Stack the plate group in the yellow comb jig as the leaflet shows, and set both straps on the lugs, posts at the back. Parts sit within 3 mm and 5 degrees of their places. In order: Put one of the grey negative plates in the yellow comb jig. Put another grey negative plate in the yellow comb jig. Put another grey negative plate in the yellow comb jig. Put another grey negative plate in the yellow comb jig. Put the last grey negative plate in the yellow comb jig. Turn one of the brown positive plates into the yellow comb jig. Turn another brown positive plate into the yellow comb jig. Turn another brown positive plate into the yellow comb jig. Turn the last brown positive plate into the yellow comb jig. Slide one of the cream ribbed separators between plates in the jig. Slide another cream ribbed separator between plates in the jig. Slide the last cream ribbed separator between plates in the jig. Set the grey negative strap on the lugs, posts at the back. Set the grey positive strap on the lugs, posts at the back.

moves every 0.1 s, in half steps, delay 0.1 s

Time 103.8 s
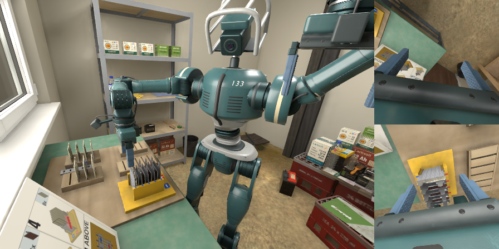C521 R446589384500600502449499586090e426537456 L563518326499600500581501441110e629480359

R371492529
R371498529502500499500
R371502529502500499500
R372506528502500499500
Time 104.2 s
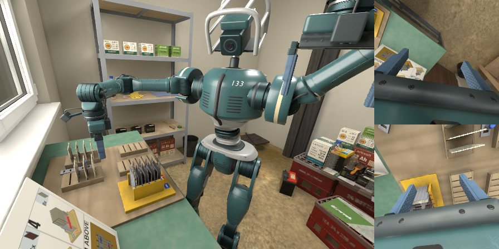C521 R419588390503600503449499586090e425536463 L563518326499600500581501441110e629480359

R377518528502500499500e500498500
R391534524e501502487
R426554515
R463572505
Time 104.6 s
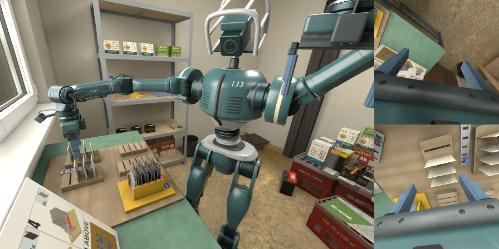C521 R397595395504600503449499586090e426537462 L563518326499600500581500441110e628480359

R487570501
R497552499
R500528500500500500500
R502510499
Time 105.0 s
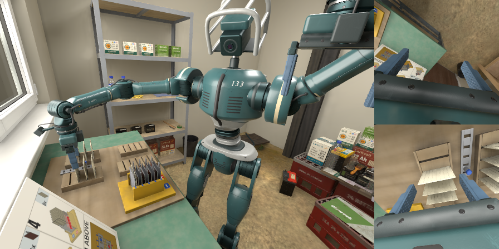C521 R395606396504600504449499586090e426542460 L563518326499600500581500441110e629480359

hold
hold
R500500500500500500460
R500500500500500500460
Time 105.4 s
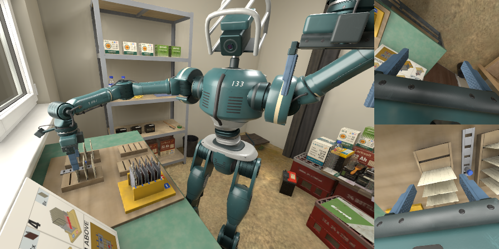C521 R395606395504600504449499586084e426542460 L563518326499600500581500441110e628480359

R500500500500500500460
R500500500500500500490
R500496500500500500490
R500472500500500500490
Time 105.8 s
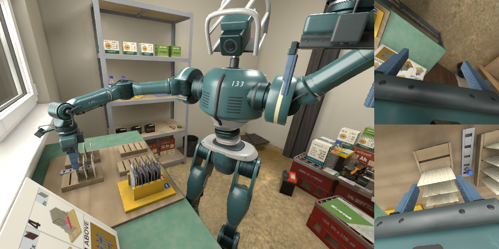C521 R395606395504600504449499586077e426542460 L563518326499600500581500441110e628480359

R500442500
R500406500
R506384499
R532380493
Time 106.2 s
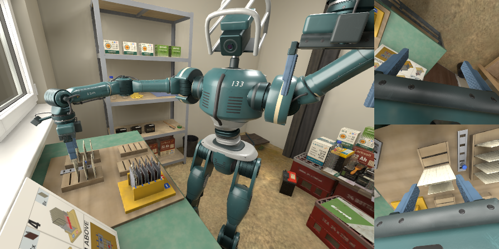C521 R395588395504600503449499586077e426535461 L563518326499600500581500441110e628480359

R562396488501500502500
R595426482499500503500
R617456479
R627478476500500500500
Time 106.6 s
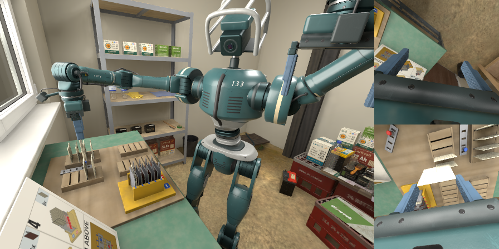C521 R413572392502600503449499586077e425530463 L563518326499600500581500441110e628480359

R633490474500500500500e502488486
R635494473
R633496474500500500500
R627500475498500501500
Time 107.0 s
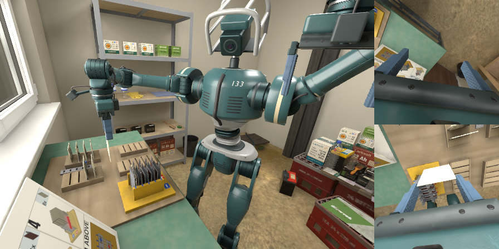C521 R441569387500600503449498586077e426528458 L563518326499600500581500441110e628480359

R614504476
R586510482
R556514488
R526512495
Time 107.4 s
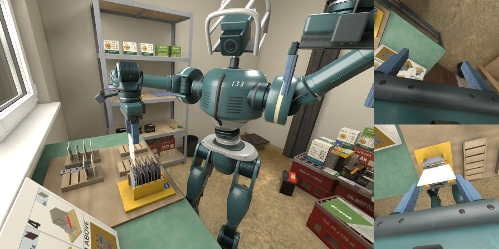C521 R460571383499600502449498586077e428528449 L563518326499600500581500441110e628480359

R508506499
hold
hold
R500506500
R500516500
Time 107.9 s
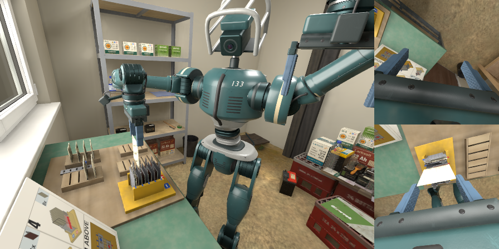C521 R461572383500600502449498586077e428528449 L563518326499600500581500441110e628480359

R500540500
R500562500
R500572500
R500568500
